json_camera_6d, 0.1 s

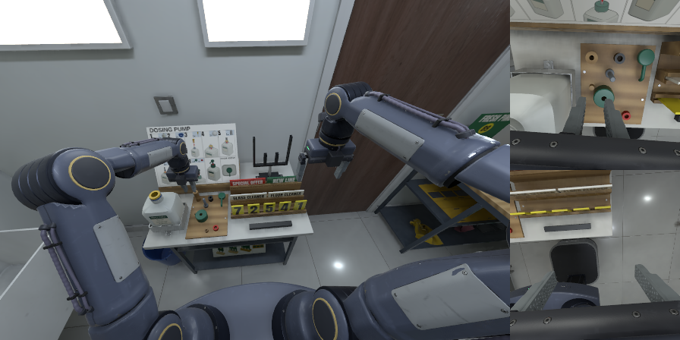R 191 16 509, 0 70 71, 99 -8 8, 110. L -282 82 739, 0 71 71, 100 -2 2, 25. Base. Camera 1552, 0 -70 -71
{"right": {"position": [0.191, 0.016, 0.509], "rotation": [-0.109, -0.705, 0.701, 0.994, -0.077, 0.077], "gripper": 0.110}, "left": {"position": [-0.282, 0.082, 0.739], "rotation": [-0.031, -0.706, 0.707, 1.000, -0.019, 0.024], "gripper": 0.025}, "base": [0.000, 0.000, 0.000]}

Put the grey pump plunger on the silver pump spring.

{"right": {"position": [0.191, 0.016, 0.509], "rotation": [-0.109, -0.705, 0.701, 0.994, -0.077, 0.077], "gripper": 0.110}, "left": {"position": [-0.258, 0.103, 0.776], "rotation": [-0.079, -0.709, 0.701, 0.997, -0.057, 0.054], "gripper": 0.025}, "base": [0.000, 0.000, 0.000]}
